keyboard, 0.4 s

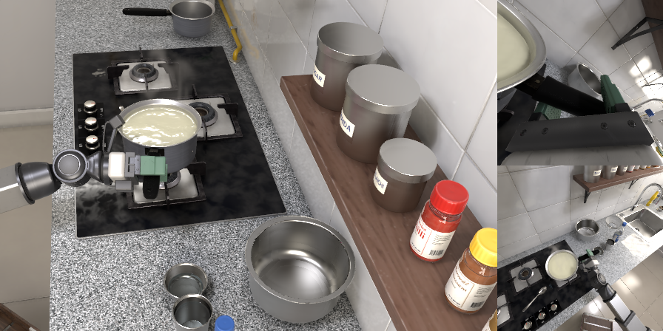R -122 830 895, 100 -1 5, 2 -81 -59, 63. Camera 1014, 5 67 74, 100 -8 0

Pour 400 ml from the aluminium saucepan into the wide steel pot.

> x7
